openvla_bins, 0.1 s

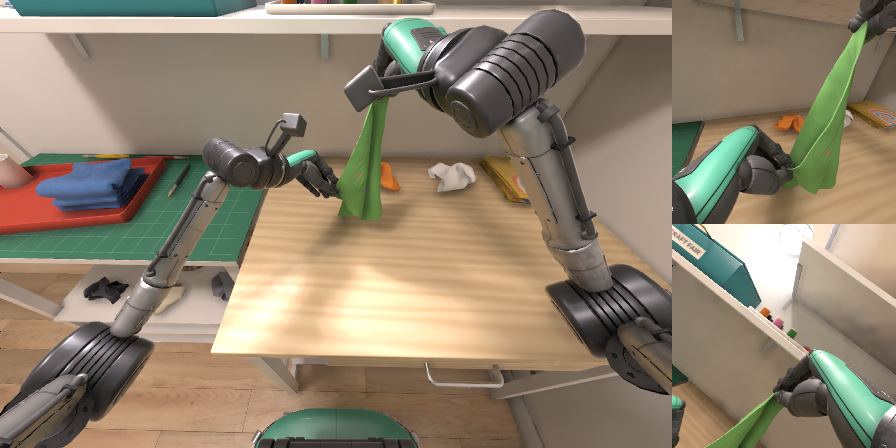R 71 -212 354, -13 -3 99, -16 -99 -5, 0, tips 15 44 124, 22 51 126, 5 49 125, -13 47 122, -28 49 109. L -3 -76 483, 66 50 56, -5 77 -63, 0, tips 14 -43 124, 23 -51 126, 3 -45 124, -12 -47 122, -27 -49 109. Base. Head 0 36. Camera 457, 0 -68 -73

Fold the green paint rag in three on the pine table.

131 128 130 128 129 126 0 128 128 128 128 128 128 128 128 128 128 128 128 128 128 128 122 123 126 138 119 134 0 128 128 128 128 128 128 128 128 128 128 128 128 128 128 128 128 128 128 128 128
